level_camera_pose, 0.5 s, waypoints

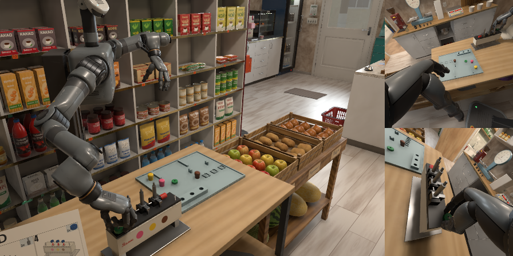R -215 617 707, 0 100 0, 99 0 17, 21, tips 16 26 124, 25 61 125, 6 65 124, -13 40 66. L -194 396 1466, -34 92 -18, -80 -19 56, 96, tips 17 13 122, 29 -106 123, 6 -107 125, -18 -107 121. Base. Camera 1616, 0 40 92, 100 0 0
R446654427500600500599500517021t500500500i500500500m500500500r500500500 L452599616466592482420481556096t500500500i500500500m500500500r500500500 B500500500

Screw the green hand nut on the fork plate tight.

R446655427499600500598501479017t500501499i500500499m500500499r500500499
